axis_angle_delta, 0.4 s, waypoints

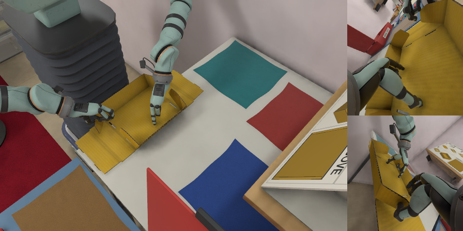R 397 -142 49, 24 24 -94, 66 67 34, 27, tips 13 12 90, 13 67 91, 5 37 63. L 470 23 12, 0 -1 -100, -57 82 -1, 58, tips 13 10 102, 13 -86 105, 5 -37 63. Base. Camera 916 -333 780, -42 41 -81, 71 71 -1

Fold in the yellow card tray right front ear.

right position: 0.7 3.6 0.6; rotation: -0.06 0.08 0.99 15.2; gripper: 2.7; thumb: 0.1 0.0 0.0; index: 0.0 -0.1 0.0; middle: 0.0 0.0 0.0
left position: -0.1 0.2 -0.8; rotation: 0.80 0.59 -0.12 0.7; gripper: 4.4; thumb: 0.0 -0.4 0.1; index: 0.1 1.2 0.3; middle: 0.0 0.0 0.0
base: 0.0 0.0 0.0
